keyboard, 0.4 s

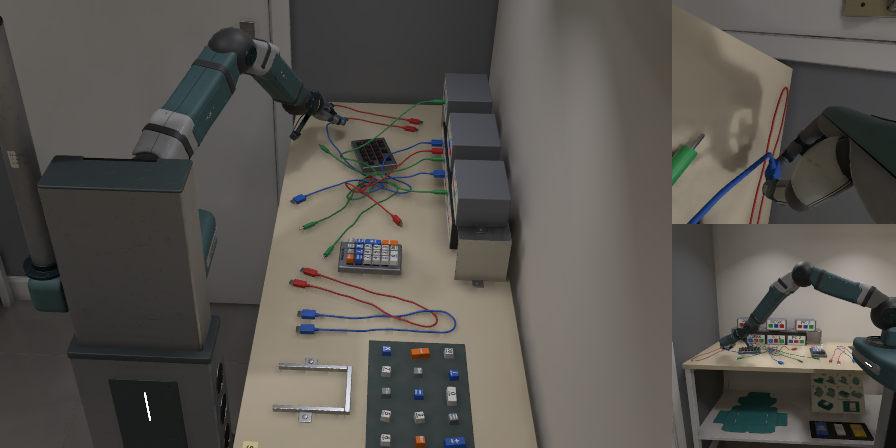R 10 1130 1979, 73 63 26, -34 0 94, 6, tips 15 31 124, 16 61 125, 7 44 64. Base. Camera 1184, 0 60 80, 100 0 0

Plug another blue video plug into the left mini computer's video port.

> a1 r4 x6
